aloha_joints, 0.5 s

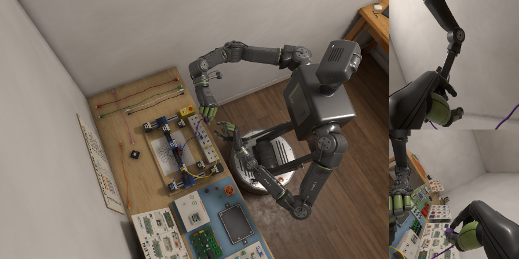R joints 84 22 -55 70 127 -65 -73, 545 39 392, 24 64 -73, -36 76 54, 1, tips 16 36 124, 16 58 126, 7 45 65, -10 42 58, -21 41 53. L joints 32 46 -46 118 -13 12 6, 482 31 265, 86 -51 -2, 44 75 -49, 14, tips 15 -26 124, 15 -67 126, 7 -44 75, -10 -40 66, -21 -40 59. Torso joints 463. Base. Camera 705 488 1424, -9 -37 -92, -99 17 3
[0.556, 0.796, -0.805, 2.055, -0.234, 0.202, 0.100, 0.15, 0.015, -0.026, 0.124, 0.015, -0.067, 0.126, 0.007, -0.044, 0.075, -0.010, -0.040, 0.066, -0.021, -0.040, 0.059, 1.467, 0.386, -0.957, 1.230, 2.208, -1.128, -1.279, 0.01, 0.016, 0.036, 0.124, 0.016, 0.058, 0.126, 0.007, 0.045, 0.065, -0.010, 0.042, 0.058, -0.021, 0.041, 0.053, 0.463, 0.000, 0.000, 0.000]

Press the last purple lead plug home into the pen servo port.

[0.608, 0.798, -0.615, 1.815, -0.163, 0.763, 0.072, 0.15, 0.015, -0.026, 0.124, 0.015, -0.068, 0.125, 0.007, -0.044, 0.075, -0.010, -0.040, 0.066, -0.022, -0.040, 0.059, 1.467, 0.378, -0.960, 1.226, 2.201, -1.122, -1.281, 0.00, 0.016, 0.044, 0.123, 0.017, 0.051, 0.124, 0.007, 0.045, 0.065, -0.010, 0.042, 0.058, -0.022, 0.041, 0.052, 0.463, 0.000, 0.000, 0.000]
